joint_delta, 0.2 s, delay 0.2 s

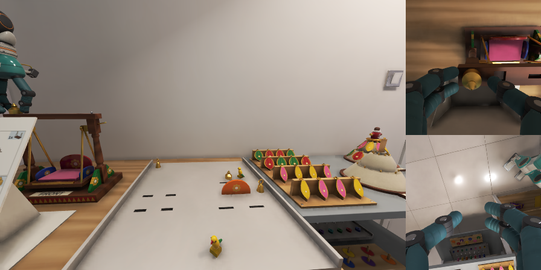R joints 5 146 -4 104 -35 71 56, 363 -407 328, 1 1 -100, -65 76 0, 29, tips 0 -24 145, 12 23 146, -12 23 147. L joints 90 139 -96 67 -70 93 -99, 56 772 284, 0 0 -100, 71 -71 0, 37, tips 0 27 145, 12 -27 147, -12 -27 146. Torso joints 477. Base. Head 46 11. Camera 173 67 285, 68 70 -20, 72 -70 0

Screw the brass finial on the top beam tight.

R500500500500500500500501t500500500i500500500m500500500 L499500499500501498503484t500492499i500508499m500507500 B500500500 E499500
